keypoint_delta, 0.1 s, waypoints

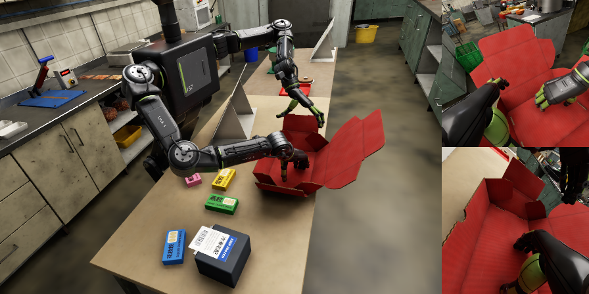R 180 659 749, 2 100 0, 70 -1 72, 75, tips 14 -1 124, 20 86 125, 4 90 125, -13 92 122, -28 93 108. L 231 526 872, -28 91 -30, -85 -9 52, 96, tips 15 36 106, 21 -130 107, 4 -130 108, -12 -131 104, -30 -123 86. Base. Camera 1455, -8 56 82, 99 14 0

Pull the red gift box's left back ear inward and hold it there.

R497512502502498502496500496t501506501i501503500m500499501r500500500l500500500 L506518501481479463495497493t500500500i500500500m500500500r500500500l499498497 B500500500
